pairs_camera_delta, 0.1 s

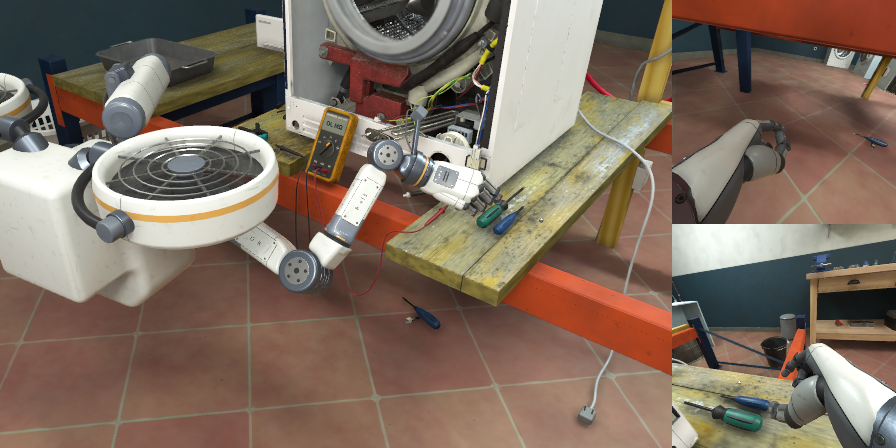R 285 -51 1180, 59 37 72, 72 16 -68, 25, tips 15 19 124, 15 75 125, 7 43 74, -10 40 66, -22 39 59. L -374 85 1718, 71 64 30, -20 59 -79, 0, tips 33 -78 94, 28 -110 122, 6 -40 64, -10 -38 59, -22 -38 55. Camera 1238, 1 -85 -53

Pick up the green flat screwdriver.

R: position x=+25 y=-8 z=+49 rotation rx=+0.8 ry=-2.5 rz=-3.5 grip=+1 thumb thumb_x=+0 thumb_y=+0 thumb_z=+0 index index_x=+0 index_y=+0 index_z=+0 middle middle_x=+0 middle_y=+0 middle_z=+0 ring ring_x=+0 ring_y=+0 ring_z=+0 little little_x=+0 little_y=+0 little_z=+0 | L: position x=+0 y=+0 z=+0 thumb thumb_x=+0 thumb_y=+0 thumb_z=+1 index index_x=+0 index_y=+0 index_z=+0 middle middle_x=+0 middle_y=+0 middle_z=+0 ring ring_x=+0 ring_y=+1 ring_z=+0 little little_x=+0 little_y=+0 little_z=+0
